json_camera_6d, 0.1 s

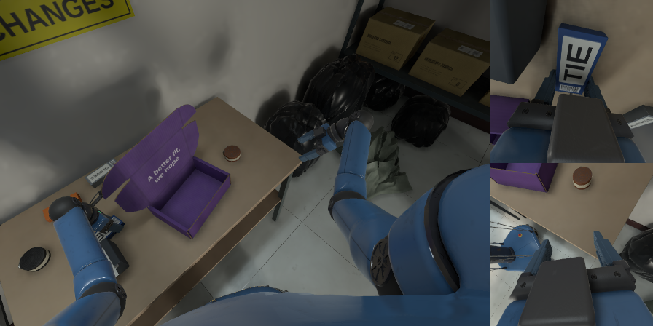R 226 -55 876, -69 36 62, 10 -81 58, 83. L -502 234 854, 10 44 89, -84 -44 31, 54. Base. Camera 848, 0 -58 -81
{"right": {"position": [0.226, -0.055, 0.876], "rotation": [-0.713, -0.463, -0.527, 0.097, -0.809, 0.580], "gripper": 0.083}, "left": {"position": [-0.502, 0.234, 0.854], "rotation": [-0.529, 0.784, -0.326, -0.843, -0.438, 0.313], "gripper": 0.054}, "base": [0.000, 0.000, 0.000]}

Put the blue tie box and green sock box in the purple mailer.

{"right": {"position": [0.226, -0.055, 0.876], "rotation": [-0.713, -0.463, -0.527, 0.097, -0.809, 0.580], "gripper": 0.083}, "left": {"position": [-0.502, 0.233, 0.854], "rotation": [-0.528, 0.784, -0.326, -0.843, -0.438, 0.313], "gripper": 0.050}, "base": [0.000, 0.000, 0.000]}
